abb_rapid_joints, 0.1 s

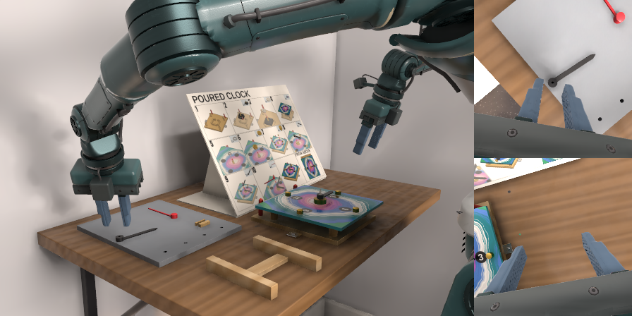R joints 76 65 -101 135 -130 73 74, 366 -229 133, 32 0 -95, 6 -100 2, 76. L joints 69 55 -93 69 -80 50 -40, 551 364 58, 24 -26 -94, -74 -67 0, 27. Torso joints 485. Base. Camera -147 773 354, 67 -71 -23, -72 -69 0
T_ROB_R: MoveAbsJ [75.8,65.0,-100.6,134.7,-130.1,73.0,73.9], vmax, fine, tool0;
T_ROB_R: g_MoveTo 76.0;
T_ROB_L: MoveAbsJ [69.1,55.2,-92.9,69.3,-80.1,50.4,-40.2], vmax, fine, tool0;
T_ROB_L: g_MoveTo 26.8;
Set_torso [485.2];
Set_base [0.0,0.0,0.0];

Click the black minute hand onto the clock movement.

T_ROB_L: MoveAbsJ [67.8,52.8,-92.9,66.6,-80.1,49.4,-40.7], vmax, fine, tool0;
Set_base [0.0,0.2,0.0];
